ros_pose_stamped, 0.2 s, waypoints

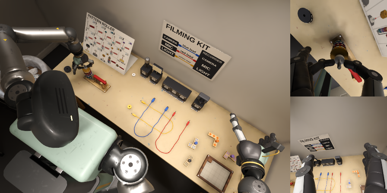R 399 -535 601, 92 9 -39, 2 -98 -20, 126, tips 0 -75 145, 23 74 147, 0 74 147, -23 74 147. L 448 396 146, -1 0 -100, 75 -66 -1, 19, tips 0 21 129, 23 -77 145, 0 -16 131, -23 -78 145. Base. Camera 64 -264 1217, 36 17 -92, 52 -86 4
right_pose: {position: {x: 0.3991, y: -0.5354, z: 0.6005}, orientation: {x: -0.832, y: 0.047, z: -0.545, w: 0.087}}
right_gripper: {position: 0.1261}
right_thumb: {thumb_x: 0.0000, thumb_y: -0.0753, thumb_z: 0.1451}
right_index: {index_x: 0.0230, index_y: 0.0736, index_z: 0.1467}
right_middle: {middle_x: 0.0000, middle_y: 0.0736, middle_z: 0.1467}
right_ring: {ring_x: -0.0230, ring_y: 0.0736, ring_z: 0.1467}
left_pose: {position: {x: 0.4484, y: 0.3963, z: 0.1465}, orientation: {x: -0.911, y: -0.412, z: 0.003, w: 0.001}}
left_gripper: {position: 0.0194}
left_thumb: {thumb_x: 0.0000, thumb_y: 0.0209, thumb_z: 0.1291}
left_index: {index_x: 0.0230, index_y: -0.0774, index_z: 0.1452}
left_middle: {middle_x: 0.0000, middle_y: -0.0162, middle_z: 0.1308}
left_ring: {ring_x: -0.0230, ring_y: -0.0782, ring_z: 0.1449}
base: {forward: 0.0000, left: 0.0000, turn_left: 0.000}

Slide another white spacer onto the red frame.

right_pose: {position: {x: 0.3991, y: -0.5359, z: 0.6003}, orientation: {x: -0.832, y: 0.047, z: -0.546, w: 0.087}}
left_pose: {position: {x: 0.4489, y: 0.3964, z: 0.1346}, orientation: {x: -0.912, y: -0.411, z: 0.002, w: 0.001}}
left_gripper: {position: 0.0177}
left_index: {index_x: 0.0230, index_y: -0.0771, index_z: 0.1453}
left_ring: {ring_x: -0.0230, ring_y: -0.0790, ring_z: 0.1449}
base: {forward: 0.0001, left: -0.0007, turn_left: 0.000}
